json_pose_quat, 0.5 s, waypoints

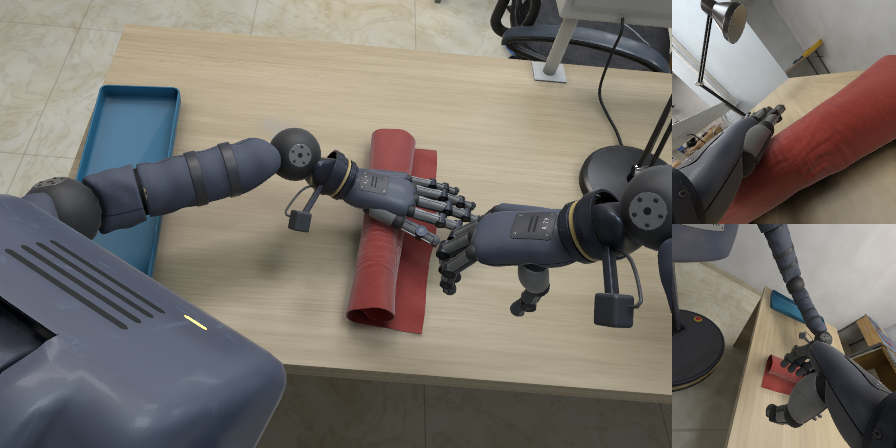R 455 -134 194, 0 0 -100, -16 99 0, 60, tips 15 9 124, 21 84 125, 4 84 125, -13 85 122, -27 87 110. L 612 8 -6, 16 -42 -89, -33 83 -45, 30, tips 54 -103 77, 27 -144 97, 5 -153 102, -18 -145 97, -40 -123 85. Camera 30 -152 821, 53 26 -81, 52 -85 7
{"right": {"position": [0.455, -0.134, 0.194], "rotation": [0.000, -0.078, 0.997, 0.000], "gripper": 0.060, "thumb": [0.015, 0.009, 0.124], "index": [0.021, 0.084, 0.125], "middle": [0.004, 0.084, 0.125], "ring": [-0.013, 0.085, 0.122], "little": [-0.027, 0.087, 0.110]}, "left": {"position": [0.612, 0.008, -0.006], "rotation": [0.039, -0.181, 0.956, -0.228], "gripper": 0.030, "thumb": [0.054, -0.103, 0.077], "index": [0.027, -0.144, 0.097], "middle": [0.005, -0.153, 0.102], "ring": [-0.018, -0.145, 0.097], "little": [-0.040, -0.123, 0.085]}}

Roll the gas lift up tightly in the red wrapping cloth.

{"right": {"position": [0.456, -0.134, 0.194], "rotation": [0.000, -0.079, 0.997, 0.000]}, "left": {"position": [0.614, 0.003, 0.015], "rotation": [0.043, -0.181, 0.955, -0.229], "thumb": [0.055, -0.103, 0.076], "little": [-0.040, -0.122, 0.086]}}
